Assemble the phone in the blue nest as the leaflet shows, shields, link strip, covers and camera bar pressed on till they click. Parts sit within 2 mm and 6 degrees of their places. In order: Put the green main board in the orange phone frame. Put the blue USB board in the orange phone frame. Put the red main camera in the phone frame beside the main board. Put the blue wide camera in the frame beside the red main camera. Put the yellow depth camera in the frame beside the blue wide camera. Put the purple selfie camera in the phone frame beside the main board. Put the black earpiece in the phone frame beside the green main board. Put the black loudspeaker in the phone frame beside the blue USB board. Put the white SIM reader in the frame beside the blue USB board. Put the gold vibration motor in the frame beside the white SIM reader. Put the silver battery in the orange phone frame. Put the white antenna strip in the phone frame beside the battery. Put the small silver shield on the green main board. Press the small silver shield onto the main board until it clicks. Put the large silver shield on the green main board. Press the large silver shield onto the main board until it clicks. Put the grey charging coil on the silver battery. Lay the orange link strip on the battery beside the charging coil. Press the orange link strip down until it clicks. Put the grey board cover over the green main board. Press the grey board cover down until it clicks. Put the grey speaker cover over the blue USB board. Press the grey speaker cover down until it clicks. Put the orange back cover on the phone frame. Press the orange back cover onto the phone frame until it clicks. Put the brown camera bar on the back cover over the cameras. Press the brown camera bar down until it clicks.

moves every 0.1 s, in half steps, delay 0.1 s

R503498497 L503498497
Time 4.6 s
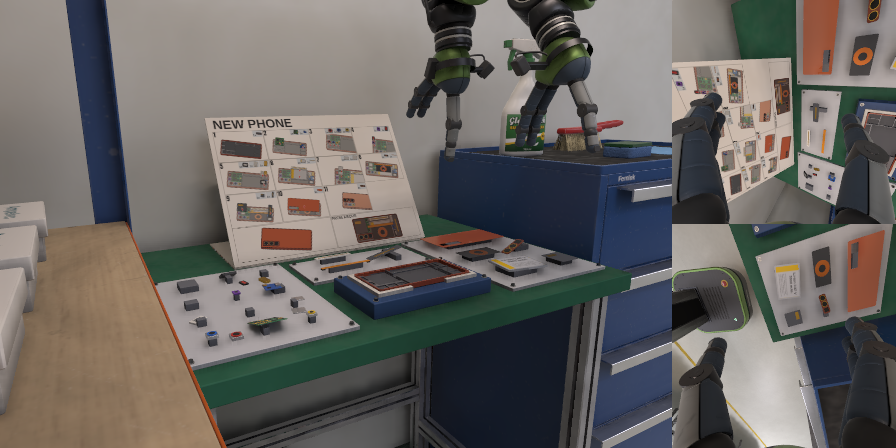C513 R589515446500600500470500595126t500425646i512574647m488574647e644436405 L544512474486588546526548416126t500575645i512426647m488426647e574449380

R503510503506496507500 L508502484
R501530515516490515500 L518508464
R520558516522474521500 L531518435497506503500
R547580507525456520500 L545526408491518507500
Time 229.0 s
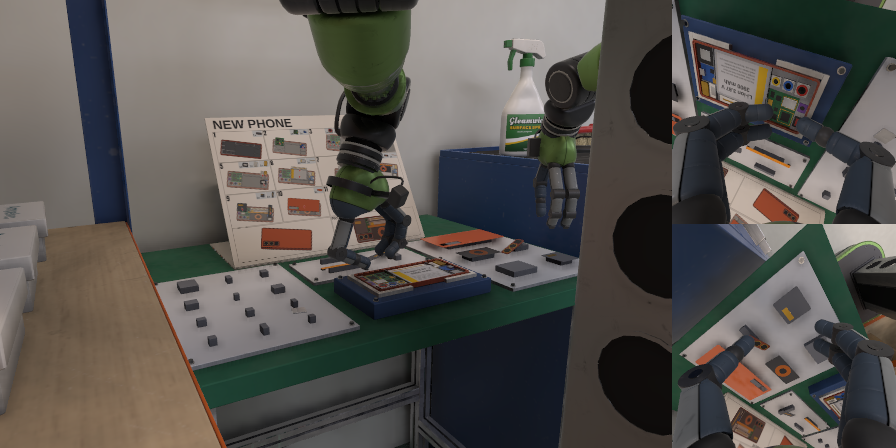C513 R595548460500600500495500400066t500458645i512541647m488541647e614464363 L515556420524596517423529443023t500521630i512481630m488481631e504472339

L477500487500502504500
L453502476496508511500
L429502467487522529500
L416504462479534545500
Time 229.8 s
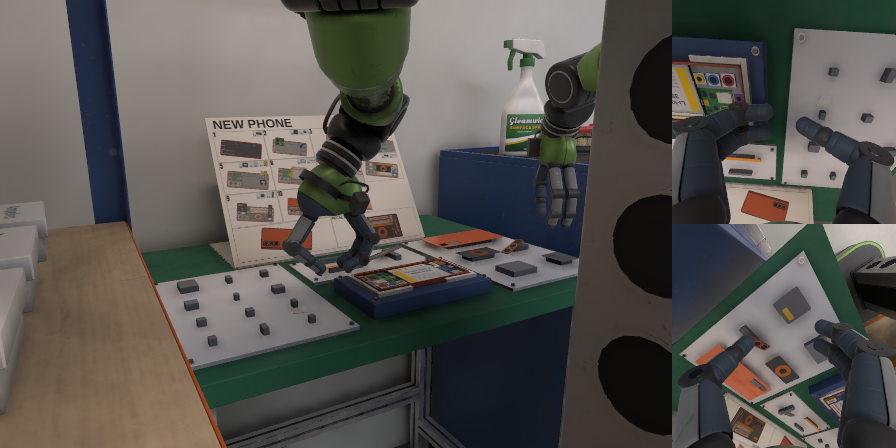C513 R595548460500600500495500400066t500458645i512541647m488541647e614464363 L497558412499600502408500460023t500521630i512481630m488481631e504472338

L456516479
L476518489
L491514496
L498510499
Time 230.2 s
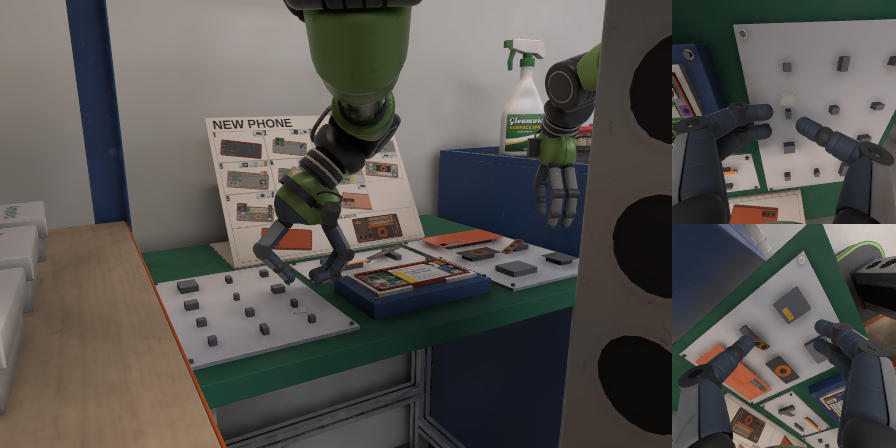C513 R595548460500600500495500400066t500458645i512541647m488541647e614464363 L489560408491600497406490466023t500521630i512481630m488481631e505472337

hold
hold
hold
L496518499
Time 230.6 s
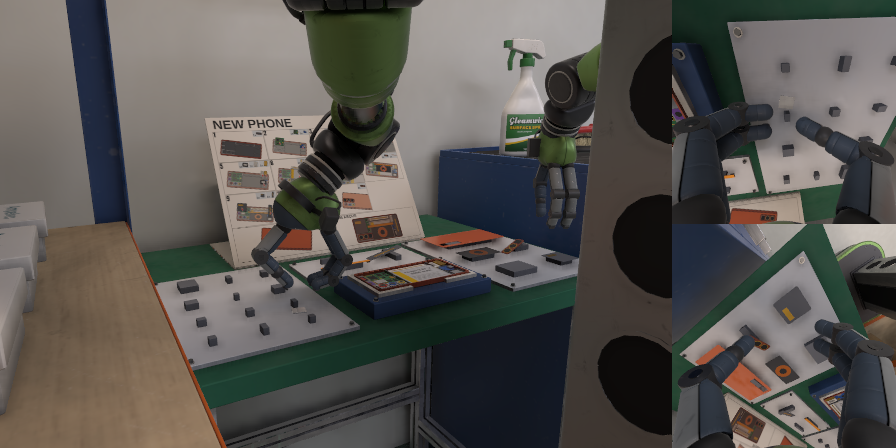C513 R595548460500600500495500400066t500458645i512541647m488541647e614464363 L488562408490599497406490467023t500521630i512481630m488481631e505472337

L494534498
L494542498498500499500
L496536499
L496526499
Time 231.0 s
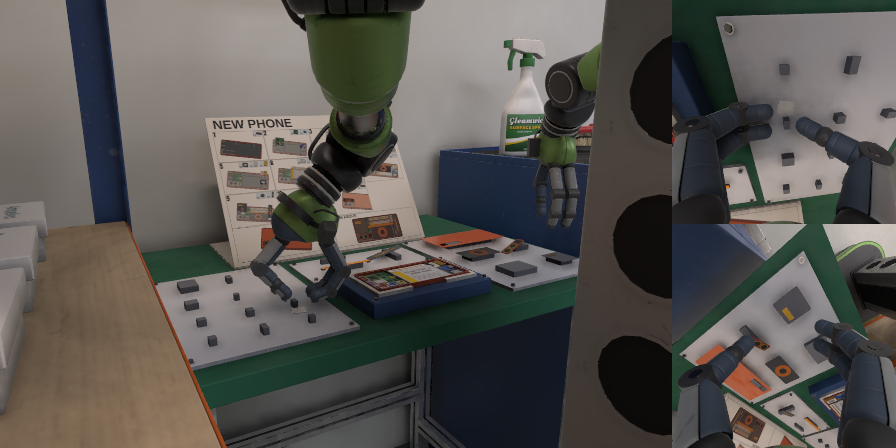C513 R595548460500600500495500400066t500458645i512541647m488541647e614464363 L487567408490599496406489467023t500521630i512481630m488481631e505472339

L498516499
L498510499
hold
hold
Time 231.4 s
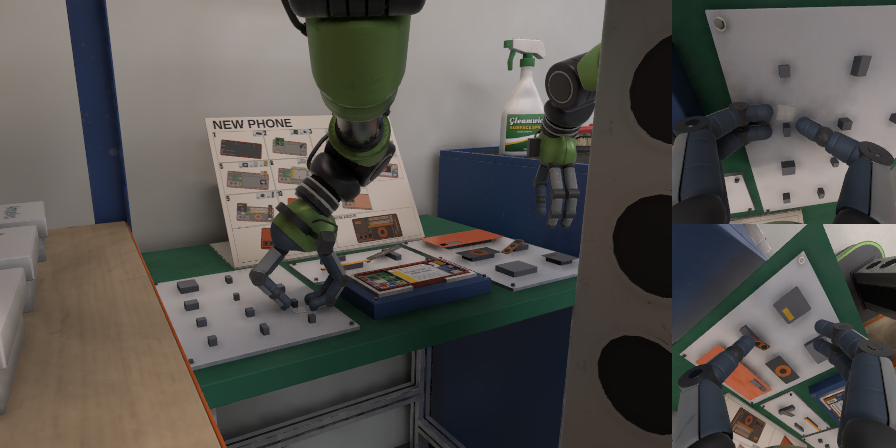C513 R595548460500600500495500400066t500458645i512541647m488541647e614464363 L487569408490599496406490467022t500521630i512481630m488481630e505473341

Li500499501
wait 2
Lt500495500i500504501m500504501
hold
Lt500495500i500504501m500504501
Lt500495500i500504501m500504501
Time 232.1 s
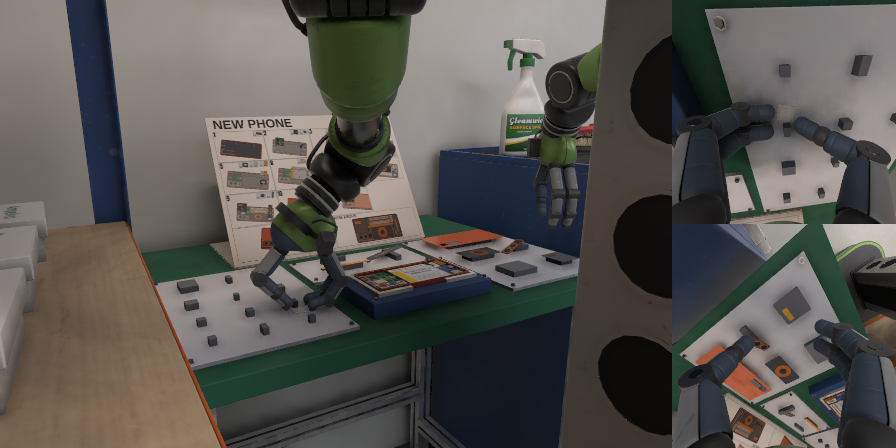C513 R595548460500600500495500400066t500458645i512541647m488541647e614464363 L487569408490599496406490467016t500517630i512484630m488484630e505473341

Lt500495500i500504501m500504501
Lt500499500i500504501m500504501
Li500505500m500505500
Lt500501499i500499500m500505500
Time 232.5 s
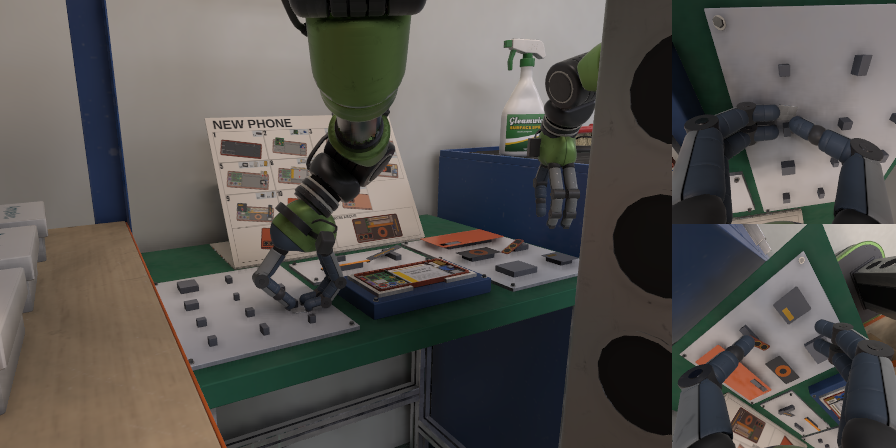C513 R595548460500600500495500400066t500458645i512541647m488541647e614464363 L487569408490599496406490467009t500514630i512488631m488488630e505473341

Li500499500m500505500
Lt500498499i500501500m500499500
Lt500496499i500502500m500499500
hold
L501500498
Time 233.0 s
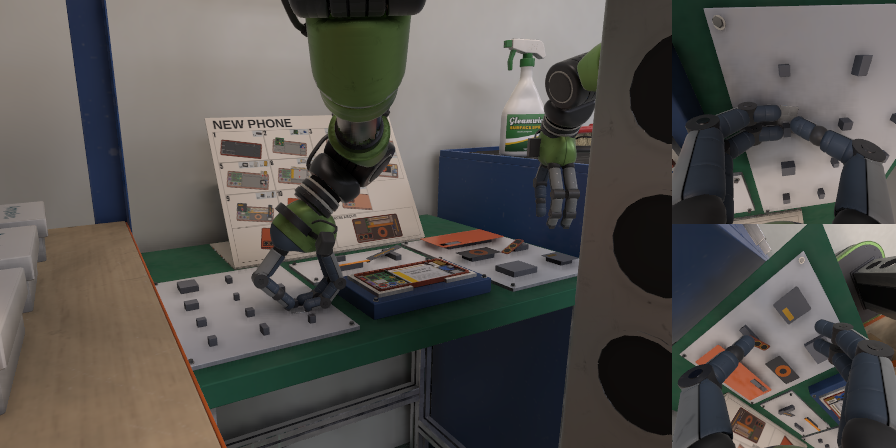C513 R595548460500600500495500400066t500458645i512541647m488541647e614464363 L487569408490599496406490467007t500515630i512489630m488492630e505473341

L501496498t500497498m500501499
L501490498
L501480498
L503472499
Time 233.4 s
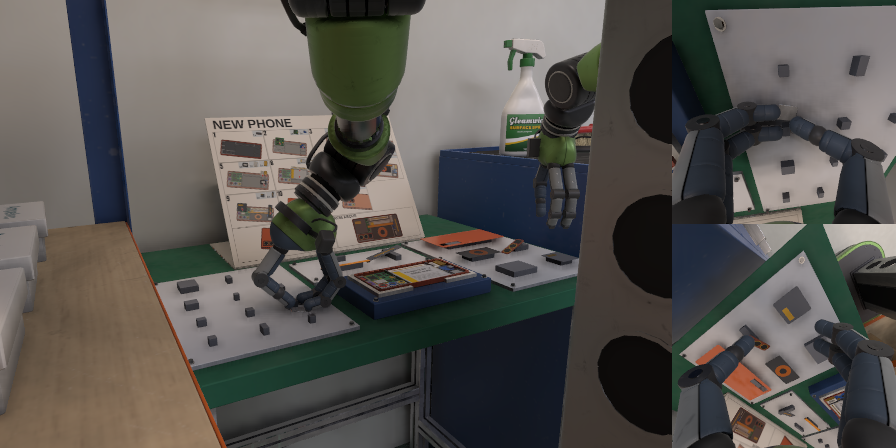C513 R595548460500600500495500400066t500458645i512541647m488541647e614464363 L487569408490599496406490467007t500514630i512488631m488493630e505473341

L503466499
L503468499t500498499i500504497
L501474498
L501484498
